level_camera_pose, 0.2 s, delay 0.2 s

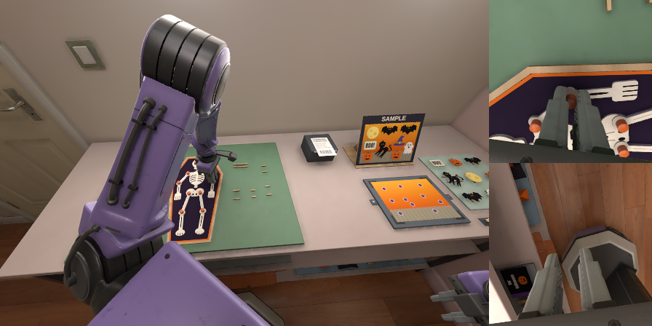R 451 515 31, -1 100 0, 6 0 -100, 22. L -127 573 435, 0 100 0, -28 0 -96, 12. Base. Head 35 48. Camera 1413, 0 74 67, 100 0 0
R613629258499600500506500400022 L468643359500600500472500404012 B500500500 E500500

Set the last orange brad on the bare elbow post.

L468645359500600500472500404000
